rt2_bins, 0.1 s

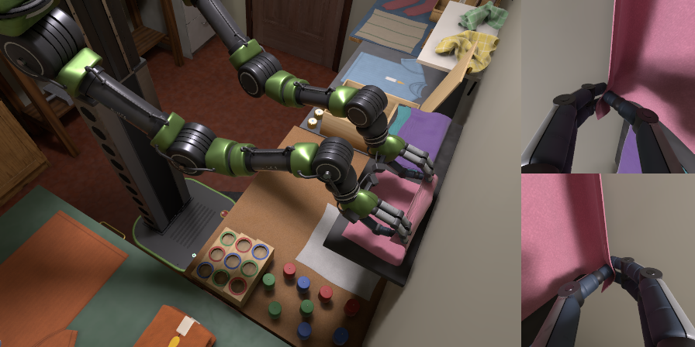R 885 -112 1198, 94 0 -34, 34 0 94, 0, tips 0 -1 145, 12 8 147, -12 8 147. L 885 75 1197, 94 1 -34, -34 0 -94, 0, tips 0 2 145, 12 -9 147, -12 -8 147. Base. Camera 807 -569 1909, -31 50 -81, 86 52 -1

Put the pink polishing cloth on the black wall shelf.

0 124 128 125 128 132 128 255 128 128 128 128 128 128 128 128 128 124 128 126 128 132 128 255 128 128 128 128 128 128 128 128 128 128 128 128
